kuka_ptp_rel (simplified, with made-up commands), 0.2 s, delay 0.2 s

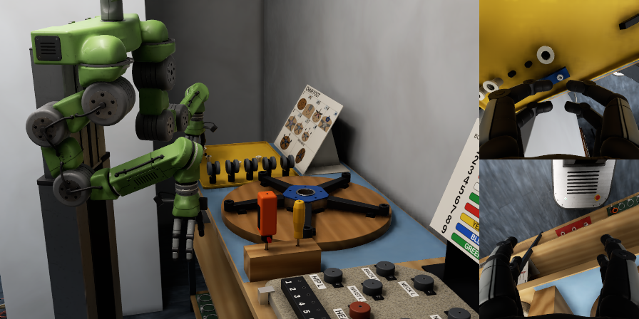R joints -5 -68 71 109 119 149 34, 266 -180 59, 0 0 -100, 0 100 0, 126, tips 18 -74 147, 18 74 147, -18 74 147, -18 -74 147. L joints 86 -7 79 28 38 -124 38, 87 658 34, -9 1 -100, -14 -99 0, 18, tips 19 17 131, 18 -17 130, -18 -17 130, -18 17 131. Torso joints 668. Base. Camera 629 -1594 782, -15 94 -32, 99 15 -1

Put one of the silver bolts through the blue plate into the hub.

L: PTP_REL {A1 -0.11, A2 -0.25, A3 0.21, A4 0.08, A5 0.04, A6 -0.06, A7 0.14}
L: GRIP(17.9)
